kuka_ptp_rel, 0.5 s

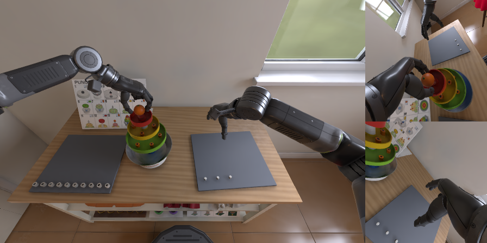R joints 62 45 -62 115 50 -76 43, 475 -139 1011, 0 0 -100, 94 34 0, 96, tips 15 -11 123, 23 105 124, 6 105 126, -10 40 66, -21 39 60. L joints 97 49 -94 90 115 -60 -35, 500 168 1082, -1 1 -100, -32 95 1, 46, tips 15 -16 124, 23 -77 125, 6 -77 125, -10 -41 66, -21 -39 59. Torso joints 365. Base. Head 0 46. Camera 75 0 1458, 69 0 -72, 0 -100 0

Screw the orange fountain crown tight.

R: PTP_REL {A1 -0.21, A2 -0.06, A3 -0.13, A4 -0.21, A5 -0.21, A6 0.26, A7 -0.05}
L: PTP_REL {A1 8.42, A2 0.97, A3 -10.00, A4 15.98, A5 -36.06, A6 3.59, A7 69.76}
L: GRIP(45.8)
SET_torso({t1 1.9})
